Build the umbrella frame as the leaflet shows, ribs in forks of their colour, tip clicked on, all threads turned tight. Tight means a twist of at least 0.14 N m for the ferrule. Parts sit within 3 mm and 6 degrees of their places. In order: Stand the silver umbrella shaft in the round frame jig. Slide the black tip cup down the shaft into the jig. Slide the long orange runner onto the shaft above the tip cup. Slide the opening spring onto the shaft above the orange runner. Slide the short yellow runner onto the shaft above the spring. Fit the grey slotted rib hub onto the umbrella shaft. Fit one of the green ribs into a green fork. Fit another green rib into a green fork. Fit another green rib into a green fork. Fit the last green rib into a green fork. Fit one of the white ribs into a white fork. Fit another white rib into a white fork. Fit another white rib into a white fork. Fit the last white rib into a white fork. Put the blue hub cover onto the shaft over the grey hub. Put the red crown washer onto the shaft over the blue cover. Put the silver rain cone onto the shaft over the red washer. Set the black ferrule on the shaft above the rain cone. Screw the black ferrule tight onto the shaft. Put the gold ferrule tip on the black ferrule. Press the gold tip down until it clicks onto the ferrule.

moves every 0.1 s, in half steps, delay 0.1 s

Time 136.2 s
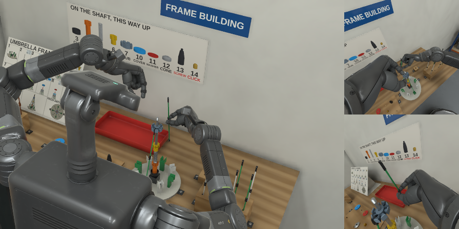C536 R512745578429556542535476591000t515536624i516555625m507544564r490542558l478541552e552749461 L483701553534591475436502423005t515468624i516439626m506457574r490460566l479461559e379690536

R481556486508518500500 L412492549493470494500
R487534483504510501500 L419494546493472494500
R493516484502504500500 L428494542495474495500
L449494530497480497500e465498474
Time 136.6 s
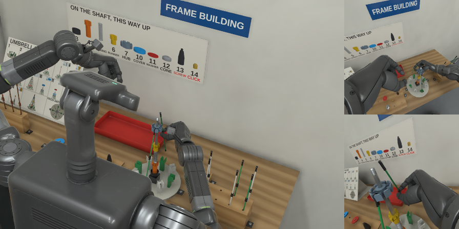C536 R508757577435553555547471584000t515536624i516555625m507544564r490542558l478541552e542760454 L466700563542588478452501412005t515468624i516439626m506457574r490460566l479461559e365693529

L468494518498488498500
R503498497 L484496507
hold
hold
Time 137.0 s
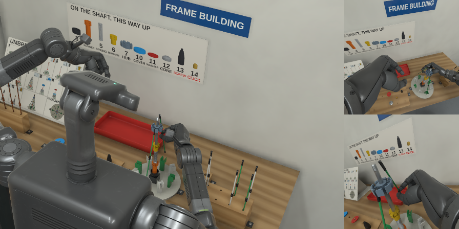C536 R508758575436553556548470583000t515536624i516555625m507544564r490542558l478541552e541761453 L456700569547586482464500407005t515468624i516439626m506457574r490460566l479461559e359693525

hold
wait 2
L505496497
R502498498
hold
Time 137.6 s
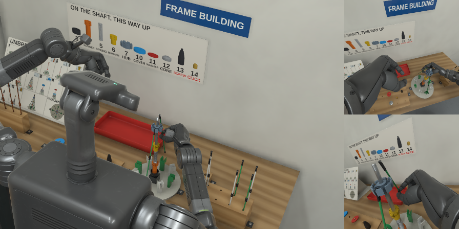C536 R508759575436553555547471583000t515536624i516555625m507544564r490542558l478541552e541761453 L456700569547586482464500407005t515468624i516439626m506457574r490460566l479461559e360693525

L501498496
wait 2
R503498497498500500500
R503498495497500497500
R502500492496500499500
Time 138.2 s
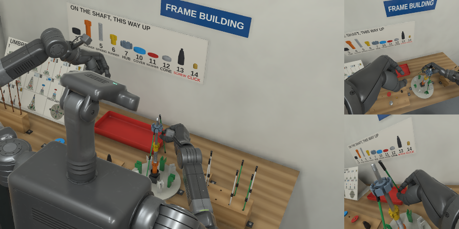C536 R508759575436554555547471583000t515536624i516555625m507544564r490542558l478541552e541761453 L456700569547586482464500407005t515468624i516439626m506457574r490460566l479461559e360693525

R498502489
R496504489
R496504489
R498506491498500502500
